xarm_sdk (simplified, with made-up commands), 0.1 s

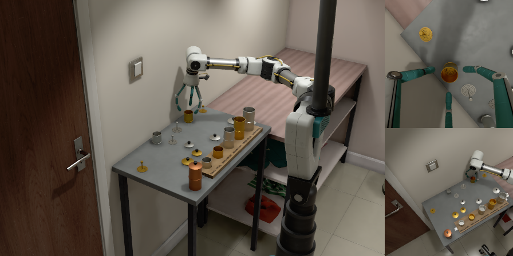R 721 -329 77, 10 -1 -99, -33 94 -4, 76, tips 0 -44 199, 39 23 200, -39 22 200. Base. Camera -366 1523 1223, 43 -75 -51, -87 -50 0
arm.set_servo_cartesian([720.9, -329.1, 76.8, -177.6, 5.4, -160.3])
arm.set_gripper_position(371)
arm.move_thumb(0.0, -44.0, 199.1)
arm.move_index(38.7, 22.8, 199.9)
arm.move_middle(-39.0, 22.1, 199.5)
base.move(0.0, 0.0, 0.0)

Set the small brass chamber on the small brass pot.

arm.set_servo_cartesian([720.3, -329.0, 62.2, -177.6, 5.4, -160.3])
arm.set_gripper_position(341)
arm.move_thumb(0.0, -39.0, 200.1)
arm.move_index(33.7, 19.8, 199.9)
arm.move_middle(-34.0, 19.1, 199.6)
base.move(0.0, 0.1, 0.0)
